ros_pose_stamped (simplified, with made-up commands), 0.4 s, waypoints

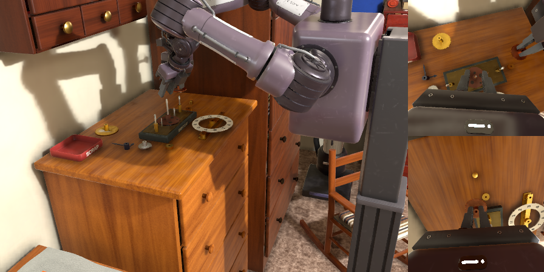R 635 -195 103, 0 0 -100, -100 1 0, 13. L 589 -37 134, 52 -16 -84, -30 -96 0, 28. Base. Camera -125 1020 574, 43 -79 -43, -89 -46 -4
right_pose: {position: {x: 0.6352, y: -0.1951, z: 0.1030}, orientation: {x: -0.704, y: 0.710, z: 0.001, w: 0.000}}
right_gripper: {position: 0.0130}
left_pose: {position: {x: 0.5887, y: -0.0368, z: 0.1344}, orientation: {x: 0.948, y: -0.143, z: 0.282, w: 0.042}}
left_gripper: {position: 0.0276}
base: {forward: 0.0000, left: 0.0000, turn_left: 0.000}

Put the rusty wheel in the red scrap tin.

right_pose: {position: {x: 0.6352, y: -0.1950, z: 0.1032}, orientation: {x: -0.704, y: 0.710, z: 0.000, w: 0.001}}
right_gripper: {position: 0.0000}
left_pose: {position: {x: 0.5892, y: -0.0363, z: 0.0498}, orientation: {x: 0.948, y: -0.146, z: 0.280, w: 0.042}}
base: {forward: 0.0000, left: 0.0001, turn_left: 0.000}
